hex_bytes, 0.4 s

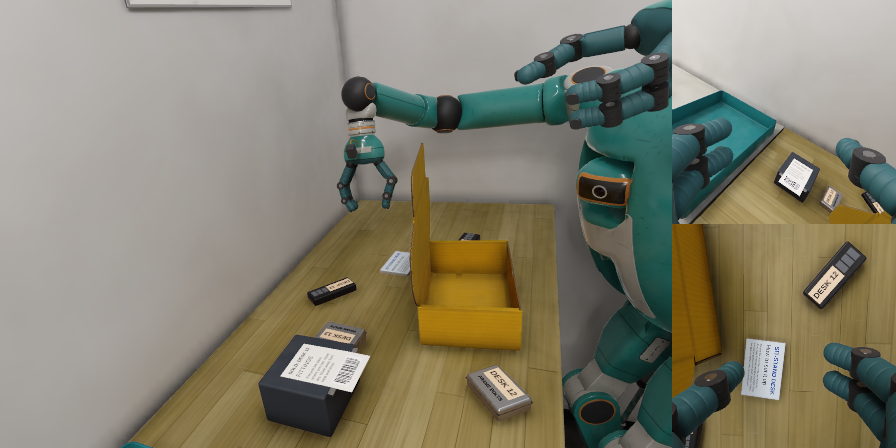R 28 346 922, -2 97 -24, -94 6 33, 58, tips 0 -38 145, 12 37 147, -12 37 147. L 192 67 414, -96 29 -3, -9 -20 98, 76, tips 0 47 145, 12 -46 146, -12 -46 146. Base. Camera 522, -5 39 92, 99 13 0

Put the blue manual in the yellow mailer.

5646B3B9E7355FA99088B800800800800800800800800800800800800800800800659800800800800800800800800800800800800
